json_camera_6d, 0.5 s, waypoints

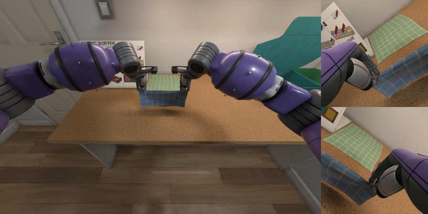R 112 -85 532, 0 69 73, 1 -73 69, 0, tips 16 43 122, 21 58 125, 5 58 125, -12 53 122. L -85 -85 533, 0 69 73, -1 73 -69, 0, tips 16 -45 122, 21 -59 125, 4 -58 125, -12 -54 122. Base. Head 0 46. Camera 463, 0 -70 -72
{"right": {"position": [0.112, -0.085, 0.532], "rotation": [-1.000, -0.007, 0.006, 0.009, -0.726, 0.687], "gripper": 0.000, "thumb": [0.016, 0.043, 0.122], "index": [0.021, 0.058, 0.125], "middle": [0.005, 0.058, 0.125], "ring": [-0.012, 0.053, 0.122]}, "left": {"position": [-0.085, -0.085, 0.533], "rotation": [1.000, 0.007, -0.002, -0.007, 0.726, -0.688], "gripper": 0.000, "thumb": [0.016, -0.045, 0.122], "index": [0.021, -0.059, 0.125], "middle": [0.004, -0.058, 0.125], "ring": [-0.012, -0.054, 0.122]}, "base": [0.000, 0.000, 0.000], "head": [0.000, 0.801]}

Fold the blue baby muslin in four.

{"right": {"position": [0.113, -0.052, 0.543], "rotation": [-1.000, -0.007, 0.006, 0.009, -0.773, 0.635], "gripper": 0.000, "thumb": [0.017, 0.052, 0.119], "index": [0.021, 0.051, 0.123], "middle": [0.005, 0.055, 0.124], "ring": [-0.013, 0.054, 0.122]}, "left": {"position": [-0.086, -0.053, 0.544], "rotation": [1.000, 0.007, -0.001, -0.006, 0.775, -0.631], "gripper": 0.000, "thumb": [0.017, -0.052, 0.119], "index": [0.020, -0.052, 0.123], "middle": [0.004, -0.056, 0.124], "ring": [-0.012, -0.055, 0.122]}, "base": [0.000, 0.000, 0.000], "head": [0.000, 0.804]}
